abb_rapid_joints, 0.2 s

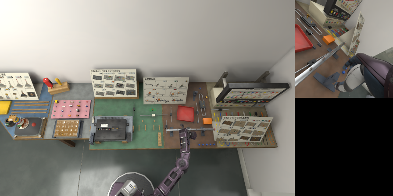R joints 83 30 -104 45 59 -71 92, 652 -340 886, 0 0 -100, 42 -91 0, 27, tips 13 12 105, 13 66 106, 5 37 63, -8 34 56, -18 33 50. Torso joints 665. Base. Camera 141 -98 2472, 41 13 -90, 33 -95 1
MoveAbsJ [83.0,29.9,-103.7,44.9,59.2,-71.0,92.0], vmax, fine, tool0;
g_MoveTo 27.0;
Set_thumb [12.9,11.7,104.7];
Set_index [12.9,66.1,105.6];
Set_middle [5.1,36.6,62.7];
Set_ring [-8.0,34.0,55.8];
Set_little [-18.1,33.2,49.6];
Set_torso [665.5];
Set_base [0.0,0.0,0.0];

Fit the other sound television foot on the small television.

MoveAbsJ [80.1,28.1,-103.3,41.1,58.5,-68.3,92.1], vmax, fine, tool0;
g_MoveTo 27.3;
Set_thumb [13.0,11.5,104.7];
Set_index [12.9,66.3,105.6];
Set_middle [5.1,37.3,62.3];
Set_ring [-8.0,34.1,56.1];
Set_little [-17.6,33.0,49.1];
Set_base [-0.1,0.1,0.0];
